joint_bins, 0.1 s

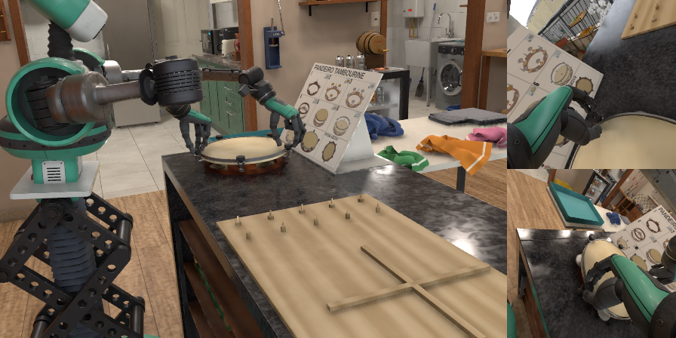R joints 104 27 -101 127 55 -61 68, 359 82 67, 4 2 -100, 72 69 4, 16, tips 16 31 124, 24 61 125, 6 63 125, -10 43 56, -22 42 51. L joints 92 27 -89 77 76 -52 20, 626 19 70, 3 -2 -100, -82 57 -4, 34, tips 15 -22 124, 24 -72 126, 6 -71 125, -10 -41 61, -22 -39 56. Torso joints 280. Base. Camera 258 -1365 444, 18 94 -30, 98 -20 -6

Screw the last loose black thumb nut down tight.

128 128 128 128 128 128 128 3 128 128 128 128 128 128 128 128 128 128 128 128 128 128 128 131 122 125 131 108 109 175 92 128 128 128 128 128 128 129 127 129 128 128 129 129 128 129 128 128 128 128
